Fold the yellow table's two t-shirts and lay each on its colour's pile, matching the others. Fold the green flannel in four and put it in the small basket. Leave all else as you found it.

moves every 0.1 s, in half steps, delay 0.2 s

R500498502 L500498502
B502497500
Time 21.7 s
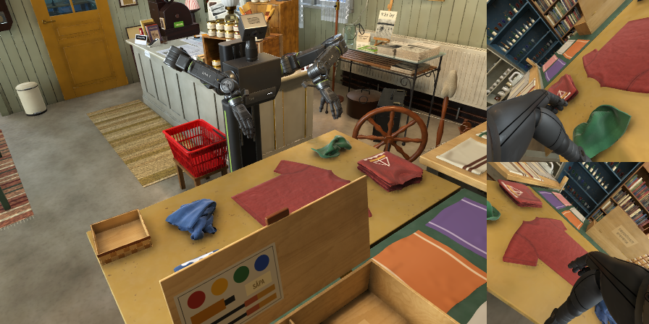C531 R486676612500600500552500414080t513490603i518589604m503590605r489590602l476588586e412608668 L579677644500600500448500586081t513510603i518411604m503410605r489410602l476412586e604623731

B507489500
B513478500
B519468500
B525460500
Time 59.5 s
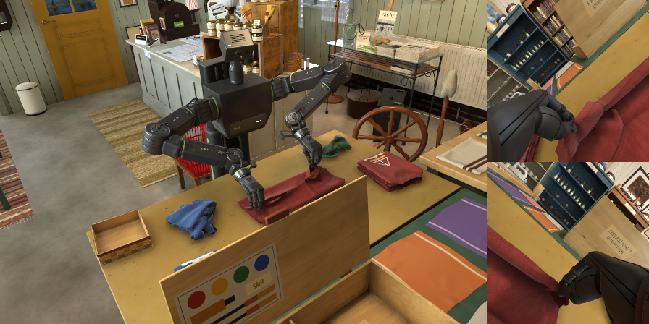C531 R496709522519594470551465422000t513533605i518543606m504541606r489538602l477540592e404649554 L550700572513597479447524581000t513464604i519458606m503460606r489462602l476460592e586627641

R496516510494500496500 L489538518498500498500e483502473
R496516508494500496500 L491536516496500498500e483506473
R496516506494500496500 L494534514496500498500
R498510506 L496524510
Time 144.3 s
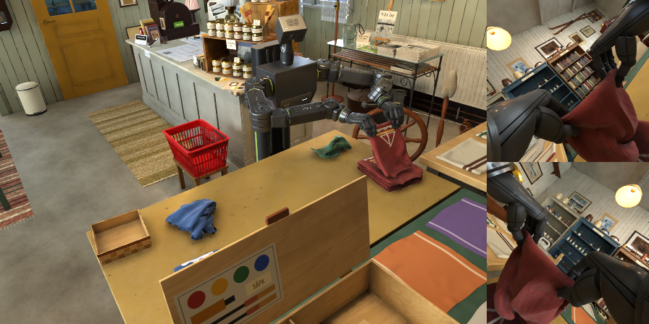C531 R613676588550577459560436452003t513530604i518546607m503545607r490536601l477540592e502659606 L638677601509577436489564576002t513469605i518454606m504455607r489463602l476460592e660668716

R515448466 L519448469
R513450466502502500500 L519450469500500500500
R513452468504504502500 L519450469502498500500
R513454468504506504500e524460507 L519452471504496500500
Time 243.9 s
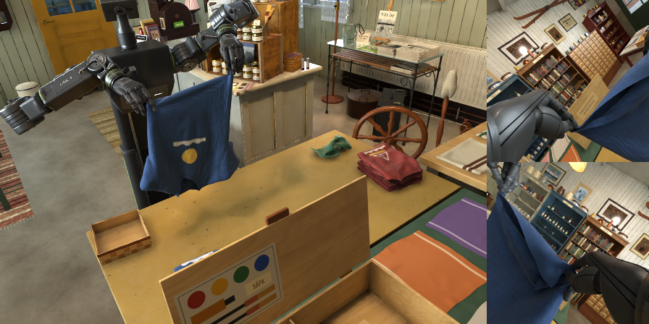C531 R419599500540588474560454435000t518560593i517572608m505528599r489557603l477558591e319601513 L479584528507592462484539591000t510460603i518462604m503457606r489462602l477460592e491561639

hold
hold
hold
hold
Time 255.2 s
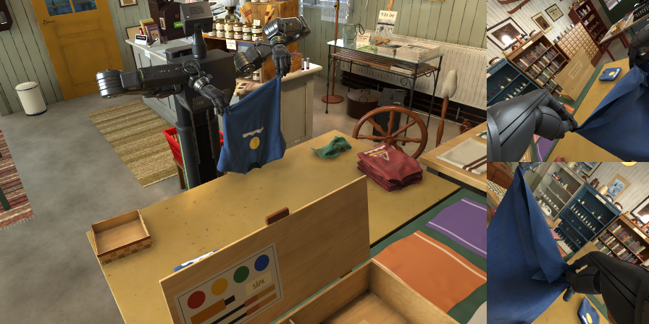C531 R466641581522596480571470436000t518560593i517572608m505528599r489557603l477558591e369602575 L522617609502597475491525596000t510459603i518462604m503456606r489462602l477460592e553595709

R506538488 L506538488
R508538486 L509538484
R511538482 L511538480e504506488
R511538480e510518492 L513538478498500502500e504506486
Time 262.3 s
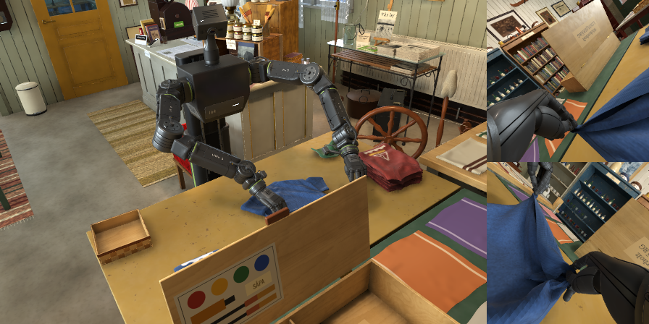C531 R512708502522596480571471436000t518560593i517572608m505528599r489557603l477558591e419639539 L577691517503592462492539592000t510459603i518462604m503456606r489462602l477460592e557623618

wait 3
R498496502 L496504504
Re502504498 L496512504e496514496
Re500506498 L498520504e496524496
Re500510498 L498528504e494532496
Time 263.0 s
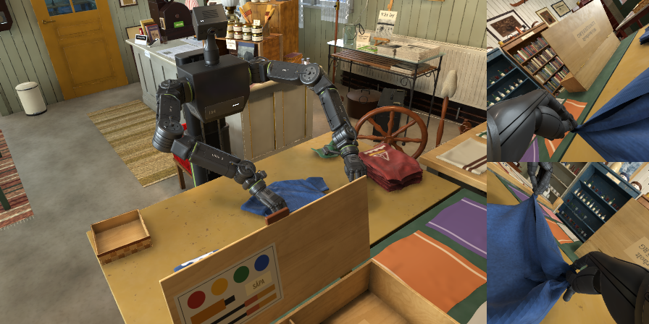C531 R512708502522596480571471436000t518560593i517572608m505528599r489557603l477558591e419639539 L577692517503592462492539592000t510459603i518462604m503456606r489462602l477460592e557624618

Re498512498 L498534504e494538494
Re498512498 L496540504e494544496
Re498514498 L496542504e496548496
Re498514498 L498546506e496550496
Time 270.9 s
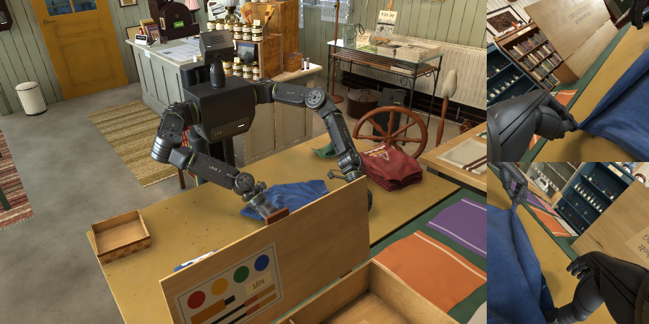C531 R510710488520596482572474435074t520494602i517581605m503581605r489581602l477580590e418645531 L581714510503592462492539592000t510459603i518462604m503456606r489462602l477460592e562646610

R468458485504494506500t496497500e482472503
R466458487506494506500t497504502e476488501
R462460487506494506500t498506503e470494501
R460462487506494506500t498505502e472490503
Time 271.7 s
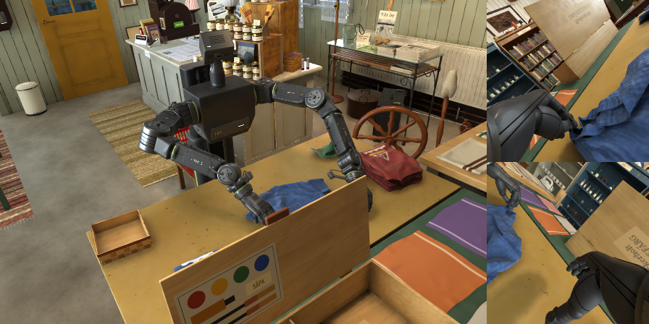C531 R498696483514598489577483438071t514497604i517581605m503581605r489581602l477580590e409637532 L582714510503592462492539592000t510459603i518462604m503456606r489462602l477460592e562646610

R458476493506496506500
R460480493504496506500
R462482493
R464484495502498504500
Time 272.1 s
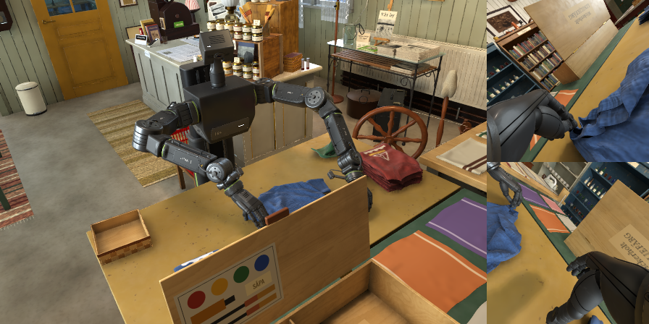C531 R491692481510599493579487440070t513498604i517581605m503581605r489581602l477580590e404635533 L582714510503592462492539592000t510459603i518462604m503456606r489462602l477460592e562646610

R476488499
R488494502502498502500
hold
hold
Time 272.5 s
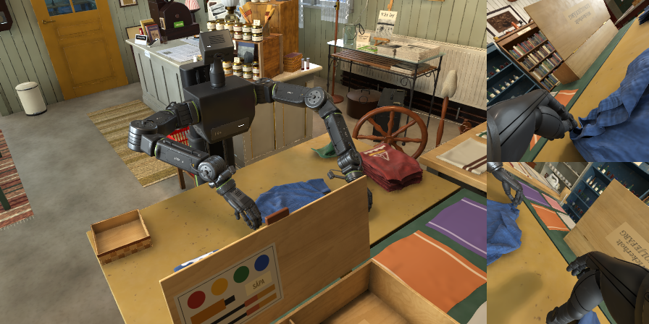C531 R485690480508599494580490441070t513498604i517581605m503581605r489581602l477580590e399635534 L581714510503592462492539592000t510459603i518462604m503456606r489462602l477460592e562646610

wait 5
R502498504
hold
hold
hold
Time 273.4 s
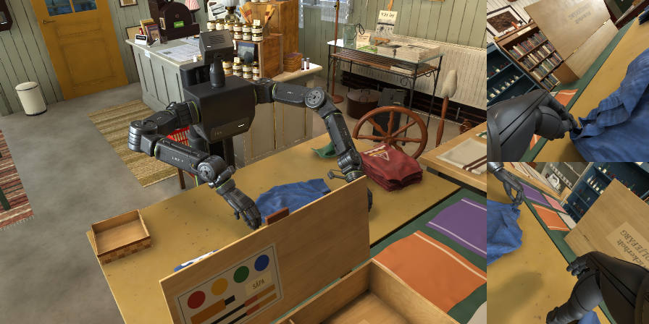C531 R485690480508600494581490442070t513498604i517581605m503581605r489581602l477580590e399636534 L582714510503592462492539592000t510459603i518462604m503456606r489462602l477460592e562646610

Lt508468477i497519488m501514492
Lt506481489i498508495m500505496r499492501l498493501
Lt503508501i500487502m500488500r498479502l496481502
Lt501534504i502467504m499473500r498468501l499471500
Lt501537505i498465503m500476501r501479499
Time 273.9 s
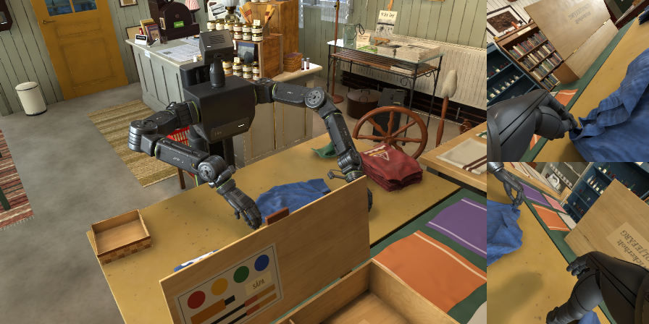C531 R485690480508600494581490442070t513498604i517581605m503581605r489581602l477580590e399636534 L582714510503592462492539592000t511456601i518465602m503457605r489460603l476458592e562646610

Lt501529502i498477500m501485500l502487498
Lt500513499m501493499r502494498l502493499
hold
hold
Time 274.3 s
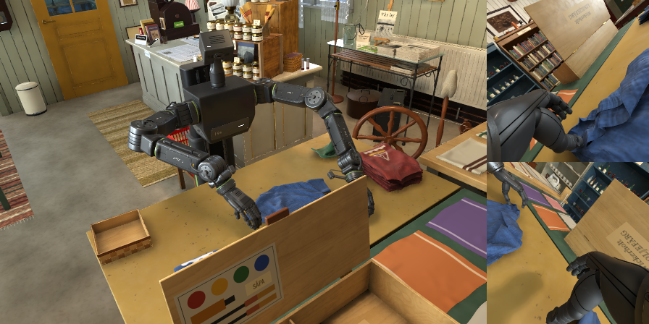C531 R485690480508600494581490442070t513498604i517581605m503581605r489581602l477580590e399636534 L582714510503592462492539592040t513485605i519433606m503433606r488432603l475431593e562646610

Lr500499500
Ll500499499
hold
Ll500498499
hold
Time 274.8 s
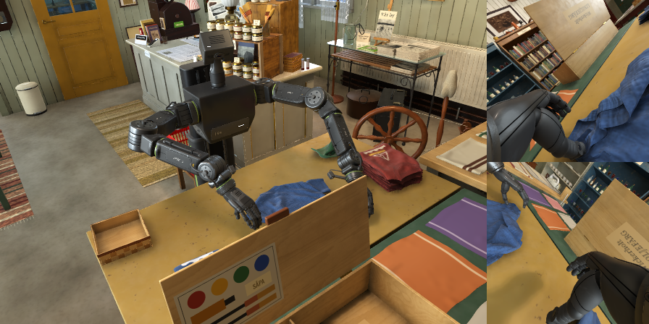C531 R485690480508600494581490442070t513498604i517581605m503581605r489581602l477580590e399636534 L582714510503592462492539592053t513493604i518428606m503428605r490427602l477426592e562646610

Ll499497499
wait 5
L498498506
hold
hold
hold
R497498516t500503500i500498500m500497500r500497500l500497501 L498482512496500500500
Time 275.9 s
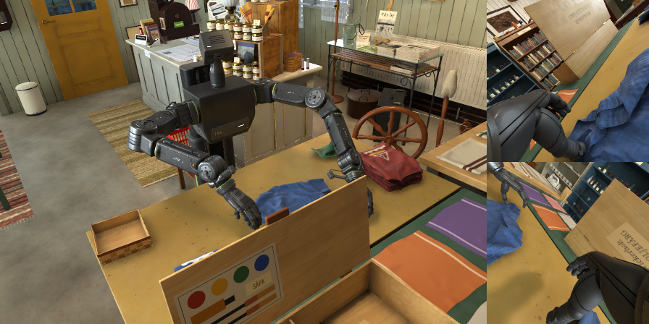C531 R485690480508600494581490442070t513498604i517581605m503581605r489581602l477580590e399636534 L582714510503592462492539592053t513494604i518428606m503428605r490427602l477427592e562646611

R497500530500498500500t500505500i500496500m500495500r500495500l500495502 L497464518492500500500
R497498540500496500500t499505500i500496500r500495500l500495502 L495456522492500500500
R499498544t499505500i500496500m500495500r500495500e488490506 L491460526494500500500
R499500544500496502500t500504500i500496500m500495500r500496500 L485470530498500500500
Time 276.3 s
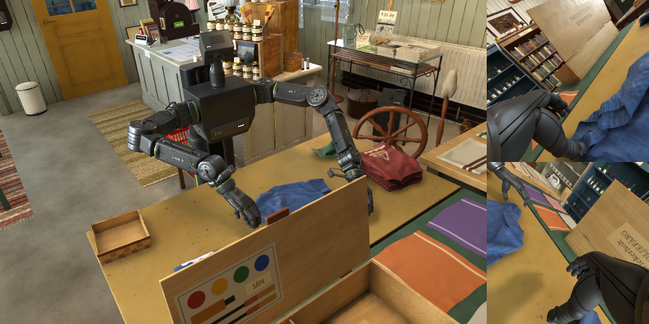C531 R485690482508600494581490442065t513501605i517579605m503579605r489578602l477576591e398635534 L582712511504592460492540591053t513494604i518428606m503428605r490427602l477427592e565646614

R501504544502496502500t500501500i501500500m501500500 L479478535502500500500
R502504546502496502500t501511500i500495500m500498500 L469482543
R502508550502496502500t500501500i500498500 L462482553504500500500
R504512552502494502500t500507500i500496500m500497500 L456482563504500500500
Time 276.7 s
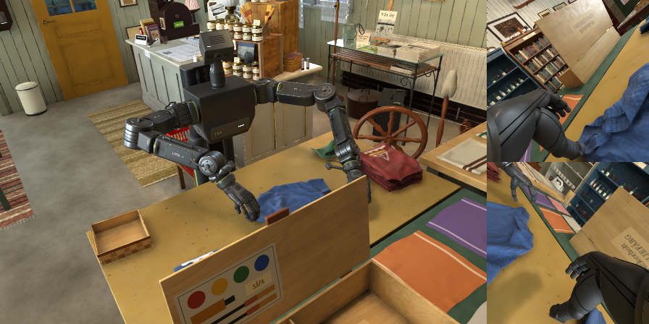C531 R485690490508600494582491444056t513505605i518575605m503574605r489573602l477574592e395634536 L580706515504591458491542590053t513494604i518428606m503428605r490427602l477427592e572649624

R506514554502494502500t500496500i500500499m500499500l499502499 L450482570506500502500e524496561
R506518554502494502500i500501500 L443486576506502502500
R506520554502496502500t500496500i500501500 L441490580506502502500
R506522556502496504500 L439494582508502502500
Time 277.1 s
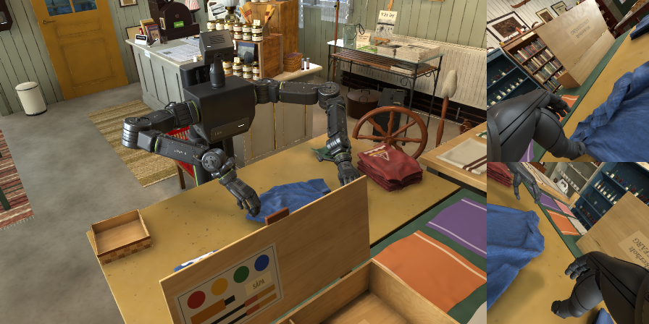C531 R486692497507600496584492446048t513511605i518571605m503572605r489573602l477574592e394633536 L574703524505592460491540591053t513494604i518428606m503428605r490427602l477427592e578651636

R506522558502494504500e508496498 L439498580510500502500
R504522558502494502500 L443500576514500502500
R502522556502494502500 L446504570518500503500
R502524554502494502500 L448508566522498503500e501480516
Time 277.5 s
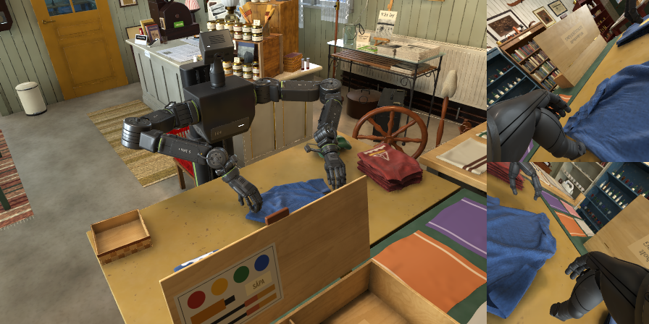C531 R487696508504600497586494449052t513507605i518572605m503572605r489573602l477573592e394633536 L563701540504593464491536593053t513494604i518428606m503428605r490427602l477427592e581651647

R502524552502494504500 L448512562524498505500
R500524548 L452514558524498505500
R500524546502496502500 L454518556524498505500
R501522544502496502500 L456520553522498503500
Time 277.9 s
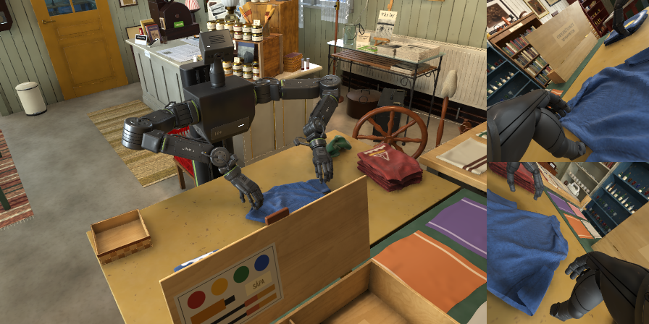C531 R488700517503600498587496451052t513507605i518572605m503572605r489573602l477573592e394634536 L555701550503596473490527596053t513494604i518428606m503428605r490427602l477427592e582649652

R501522542502496502500 L458520549520498503500
R499522538502496502500 L460520547518498503500
R499522536502496502500 L463520543518500503500
R499522534502496502500e512502496 L465520541518500503500
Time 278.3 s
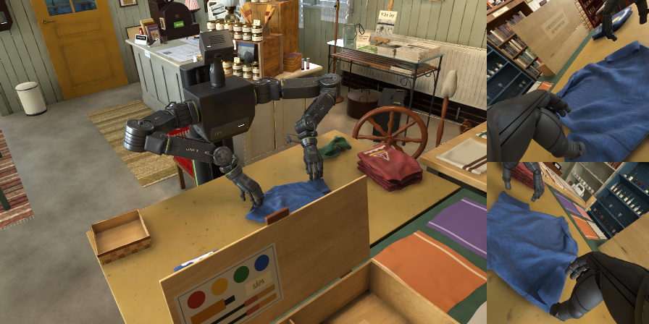C531 R488705525502600499589498454052t513507605i518572605m503572605r489573602l477573592e395636535 L546705562502599487488513598053t513494604i518428606m503428605r490427602l477427592e582648653

R499520532502496502500e514502496 L469520537516500503500e498496490
R499512520e508504496 L479514525
Re504504498
R500500504 L496500504
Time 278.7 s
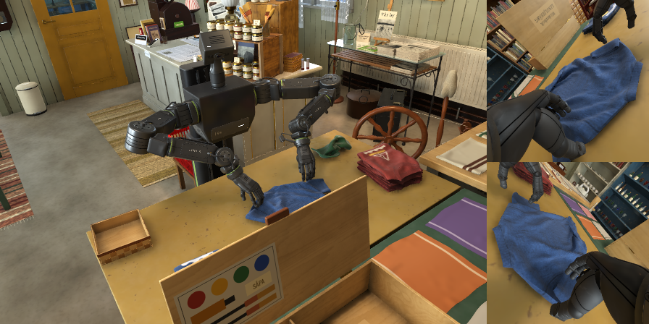C531 R488709531500600500590500456052t513507605i518572605m503572605r489573602l477573592e397637534 L540709569500600498487502599053t513494604i518428606m503428605r490427602l477427592e582648652

hold
L498498502
hold
R502502506 L498502502
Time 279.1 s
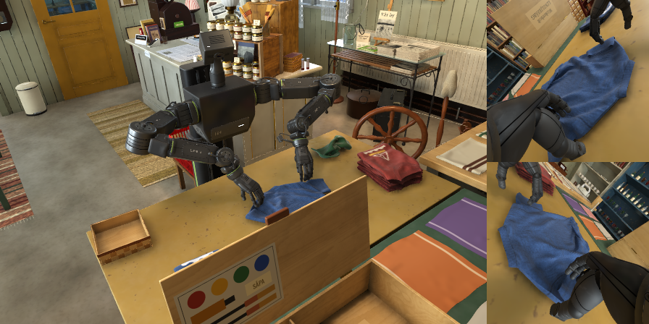C531 R488710533500600500590500456052t513507605i518572605m503572605r489573602l477573592e397638534 L539710571500600500487500599053t513494604i518428606m503428605r490427602l477427592e582648652

R504504512 L500506502
R505508516 L500508502
R507510518 L500510502
R507514518 L498512502
R507516518 L498516500
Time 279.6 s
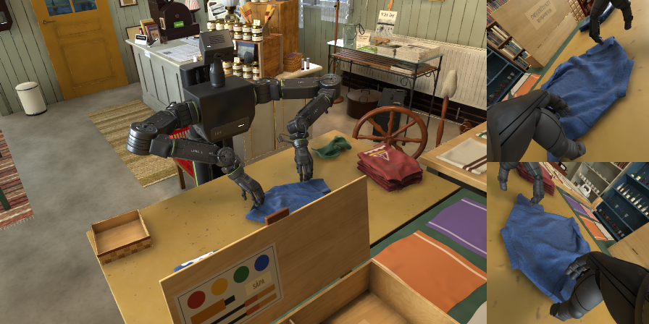C531 R489710534500600500590500456052t513507605i518572605m503572605r489573602l477573592e398638534 L539711571500600500487500599053t513494604i518428606m503428605r490427602l477427592e582649652

R505518516 L498518500
R504518514 L500518502
R502518510 L500518502
R500520506 L500520502
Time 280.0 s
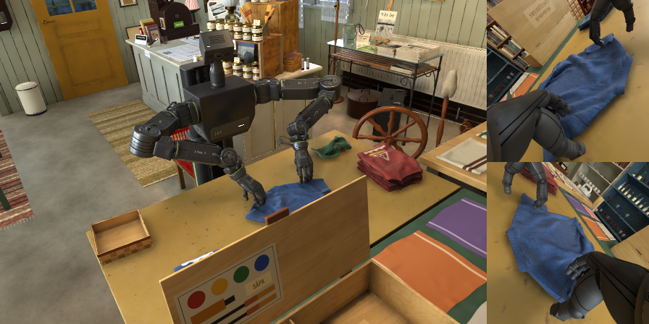C531 R490713537500600500590500456052t513507605i518572605m503572605r489573602l477573592e401640533 L538713571500600500487500599053t513494604i518428606m503428605r490427602l477427592e582650651

R500518502 L498520502
R500518502 L498518500
R498518502 L498516502
R498516502 L500514502
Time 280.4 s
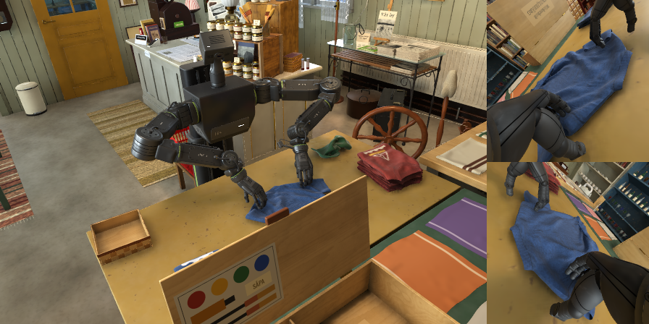C531 R491717538500600500590500456052t513507605i518572605m503572605r489573602l477573592e402643532 L539717571500600500487500599053t513494604i518428606m503428605r490427602l477427592e582652651

L500510502
hold
Li499500500
L500506500502498500500m500500501
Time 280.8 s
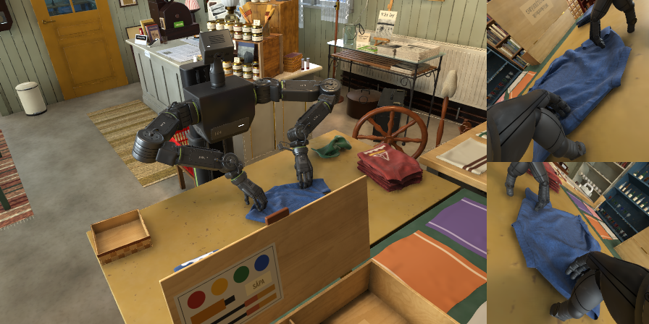C531 R491719538500600500590500457052t513507605i518572605m503572605r489573602l477573592e402645532 L539719571500600499487501599053t513494604i518428606m504428605r490427602l477427592e582654651

hold
hold
Rt500501499i500497500m500498500r500498500l500500499 Lt500497500i500502500m500502501r500502500l500500499
Rt500504500i500494500m500495500r500495500l500498499 Lt500494500i500505500m500505500r500505500l500502499
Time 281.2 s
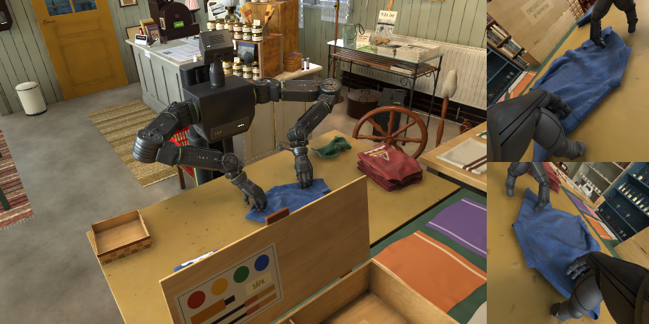C531 R491719538501600500590499456053t513507605i518572605m503572605r489573602l477573592e402645532 L538719571500600499487501599053t513494604i518428605m504428605r490427602l477427592e581654651

Rt500505500r500495500l500498499 Lr500505500
Rt500505500i500495500m500495500r500495500 Lt500495500i500505500m500505500r500505500
Rt500504500i500495500m500495500r500495500l500497500 Lt500496500i500505500m500504500r500505500l500503500
Rt500504500i500495500r500495500l500495500 Lt500496500i500505500m500504500r500505500l500506500
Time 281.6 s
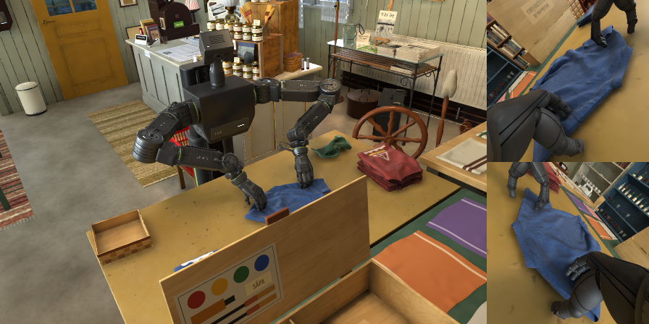C531 R491719538501600500590499456045t513511605i518569605m503569605r489568602l477570592e402645532 L539719570500600499487501599045t513488604i518430605m504432605r490432602l477430592e581654651

Rt500504500i500495500m500496501r500495500l500495500 Lt500496500i500505500m500504500r500505500
Rt500504500i500495500m500496501r500495500l500496500 Lt500496500i500505500m500504500r500505500l500505500
Rt500504500i500495500m500496500r500495500l500495500 Lt500496500i500505500m500504501r500505500l500505500
Rt499504500i500495500m500495500r500495500l500495500 Lt500496500i500505500m500504501r500505500l500505500
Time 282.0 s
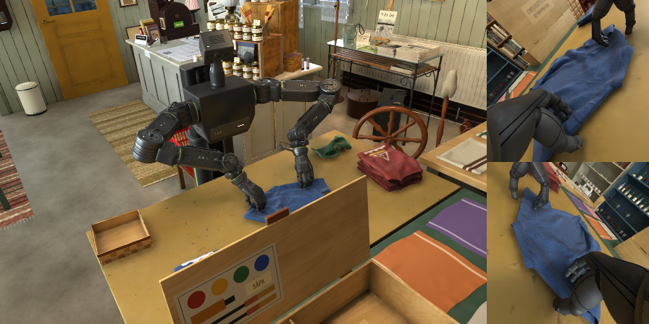C531 R491719538501600500590499456036t513516604i517565605m503564605r489562602l477565592e402645532 L539719570500600499487501599037t513484604i518433605m504435605r490438602l477435592e582654651

Rt499504500i500495500m500495500r500495500l500495500 L498506504t500496500i500505500m500505500r500505500l500505500
Rt500504500i500495500m500496500r500495500l500495500 Lt500496500i500505500m500505500r500505500l500505500
Rt500504500i500495500m500495500r500495500l500495500 Lt500496500i500505500m500505500r500505500l500505500
Rt500504500i500495500r500495500l500495500 Lt500496500i500505500m500505500r500505500l500505500
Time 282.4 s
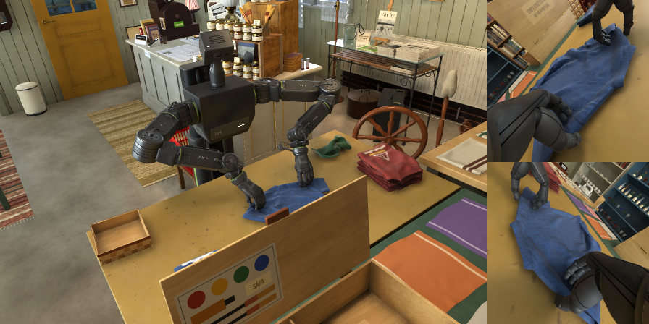C531 R491719538501600500590499456027t512520605i517560605m503559605r489555602l477559592e402645532 L539719570500600499487501599029t513479604i518437605m504440605r490445602l477441592e582654651

Rt500504500i500495500m500496500r500495500l500495500 Lt500496500i500505500m500505500r500505500l500505500
Rt500504500i500495500m500496500r500495500l500495500 Lt500496500i500505500m500505500r500505500l500505500
Rt500505500i500495500m500496500r500495500l500495500 Lt500496500i500505500m500505500r500505500l500505500
Rt500505500i500494500m500496500r500495500l500495500 Lt500496500i500505500m500505500r500505500l500505500
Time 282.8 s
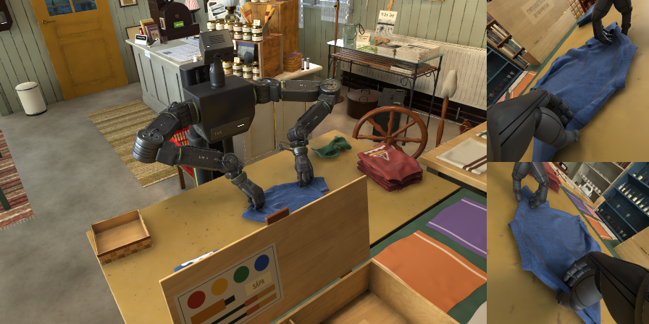C531 R491719538501600500590499456018t513525605i517556605m503555605r489549602l477553592e402645532 L539719570500600499487501599019t513474605i518441605m504445605r490451602l477448592e581654651

Rt500505500i500494500m500495500r500495500l500495500 Lt500495500i500506500m500505500r500505500l500505500
Rt500505500i500494500m500495500r500494500l500495500 Lt500495500i500506500m500505500r500505500l500505500
Rt500505500i500493500m500495500r500494500l500495500 Lt500495500i500506500m500505500r500505500l500505500
Rt500506500i500493500m500495500l500494500 Lt500494500i500506500m500505500r500504500l500505500
